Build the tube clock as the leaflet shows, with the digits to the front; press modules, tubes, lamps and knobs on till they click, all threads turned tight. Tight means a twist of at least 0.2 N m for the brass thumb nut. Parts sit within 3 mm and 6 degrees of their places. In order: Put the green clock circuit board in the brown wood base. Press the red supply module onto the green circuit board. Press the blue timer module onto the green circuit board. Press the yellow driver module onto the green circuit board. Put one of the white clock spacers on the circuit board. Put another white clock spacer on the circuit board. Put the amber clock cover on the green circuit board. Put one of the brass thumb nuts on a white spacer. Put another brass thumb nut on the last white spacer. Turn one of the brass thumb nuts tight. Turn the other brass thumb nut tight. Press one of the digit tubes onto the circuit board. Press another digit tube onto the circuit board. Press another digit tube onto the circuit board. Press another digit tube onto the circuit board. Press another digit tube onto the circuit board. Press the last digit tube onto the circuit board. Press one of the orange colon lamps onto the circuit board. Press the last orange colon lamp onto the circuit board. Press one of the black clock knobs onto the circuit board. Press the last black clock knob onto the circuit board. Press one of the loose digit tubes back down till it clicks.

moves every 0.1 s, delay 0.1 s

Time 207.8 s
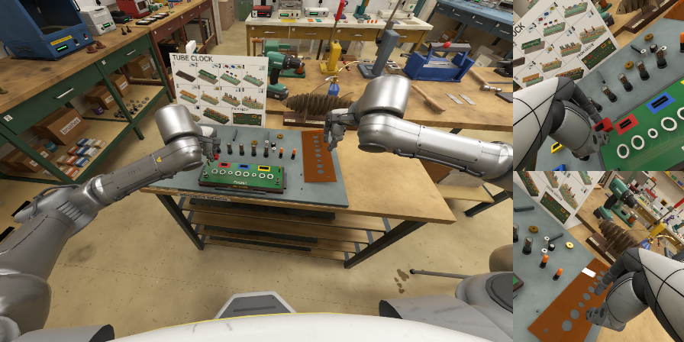C549 R558595364500600500493500600013t515530635i516571635m507547581r489543572e637563296 L463611364500600500489500401004t517462633i517433635m507451568r489454560e388594300 E496550

L508514500t505458477
L501508499t505458477
Lt505458477
L499499499t505458477
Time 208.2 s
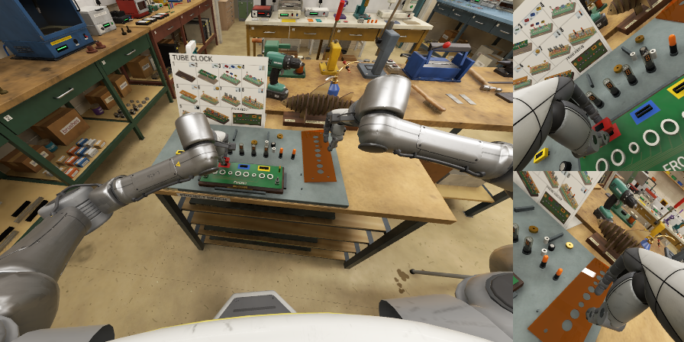C549 R558595364499600500493500600013t515530635i516571635m507547581r489543572e637563296 L470616365500600500489500401004t517462633i517433635m507451568r489453560e392597302 E496550

Lt505458477
Lt505458477
Lt505459477
L498499499t505459477
Lt505459477
Lt505459477i509543474
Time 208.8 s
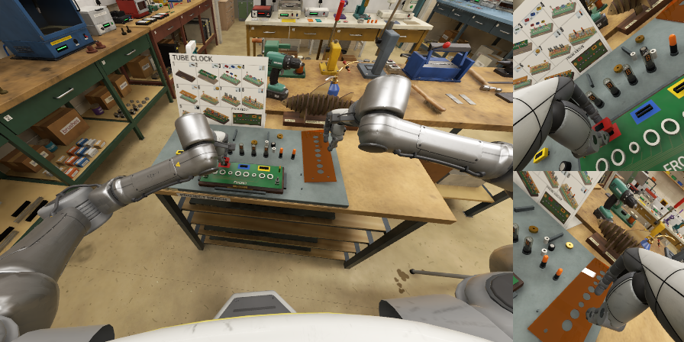C549 R558595364499600500493500600013t515530635i516571635m507547581r489543572e637563296 L469616365500600500489500401004t517462633i517433635m507451568r489453560e392597302 E496550

Lt504459478
Lt504459478i509544474
L499499499501500500500t504459478
L499501497502500500500t504459478
L498504495504500501500t504459478
